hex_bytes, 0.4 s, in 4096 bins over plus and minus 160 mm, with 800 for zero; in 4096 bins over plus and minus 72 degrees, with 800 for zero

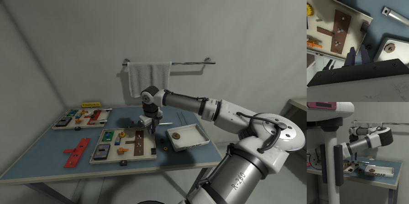R -10 441 373, 1 100 0, 78 -1 63, 18. Base. Camera 519, 0 56 83, 100 0 0

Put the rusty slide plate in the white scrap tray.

987494910804808B4AD6A800800800
